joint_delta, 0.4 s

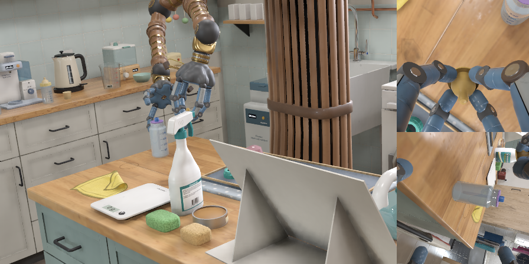R joints 81 74 -143 119 29 7 58, 478 -150 108, 41 81 -42, 77 -5 64, 169, tips 0 -95 179, 95 0 179, 0 94 179, -95 0 179. L joints -70 84 117 130 -45 -69 15, 569 151 169, 35 -6 -93, -7 -100 4, 30, tips 0 25 179, 25 0 179, 0 -25 179, -26 0 179. Torso joints 513. Camera 1559 1820 632, -51 -82 -26, -83 54 -9

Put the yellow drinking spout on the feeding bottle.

R500501501502501498500501t500500500i500500499m500501499r499500499 L489572470342211544746485t500495498i490500495m500510495r511500495 T498
